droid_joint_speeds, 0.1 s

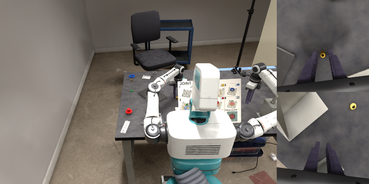R joints 122 72 -94 96 103 -115 -18, 400 -431 103, 0 0 -100, 69 -72 0, 18. L joints 106 1 -101 46 109 -94 29, 578 32 23, 0 0 -100, -25 -97 0, 30. Torso joints 210. Base. Camera -707 252 990, 82 6 -57, 3 -100 -6

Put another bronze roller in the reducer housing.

[0.00, 0.00, 0.00, 0.00, 0.00, 0.00, 0.00, 0.86, 0.00, 0.00, 0.00, 0.00, 0.00, 0.00, 0.00, 1.00, 0.000, 0.000, 0.000, 0.00]
